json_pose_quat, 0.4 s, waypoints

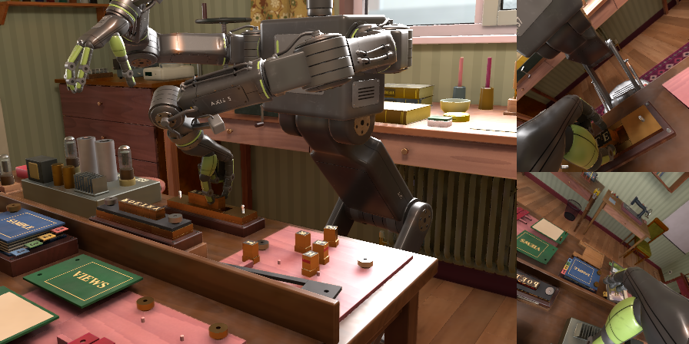R 562 -105 289, 0 0 -100, 100 0 0, 96, tips 15 -12 123, 21 106 124, 4 106 125, -13 107 122, -28 104 102. L 423 69 55, 0 0 -100, 98 18 0, 15, tips 15 -26 124, 16 -68 126, 6 -44 71, -10 -41 63, -21 -39 59. Base. Camera 1055 902 375, -65 -72 -25, -74 67 -3
{"right": {"position": [0.562, -0.105, 0.289], "rotation": [0.001, -0.707, -0.707, 0.001], "gripper": 0.096, "thumb": [0.015, -0.012, 0.123], "index": [0.021, 0.106, 0.124], "middle": [0.004, 0.106, 0.125], "ring": [-0.013, 0.107, 0.122], "little": [-0.028, 0.104, 0.102]}, "left": {"position": [0.423, 0.069, 0.055], "rotation": [0.001, -0.641, -0.767, 0.001], "gripper": 0.015, "thumb": [0.015, -0.026, 0.124], "index": [0.016, -0.068, 0.126], "middle": [0.006, -0.044, 0.071], "ring": [-0.010, -0.041, 0.063], "little": [-0.021, -0.039, 0.059]}, "base": [0.000, 0.000, 0.000]}

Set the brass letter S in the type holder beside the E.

{"left": {"position": [0.414, 0.106, 0.082], "rotation": [0.002, -0.580, -0.815, 0.001], "gripper": 0.016, "index": [0.016, -0.067, 0.126], "middle": [0.006, -0.044, 0.074], "ring": [-0.010, -0.041, 0.066], "little": [-0.021, -0.039, 0.058]}}
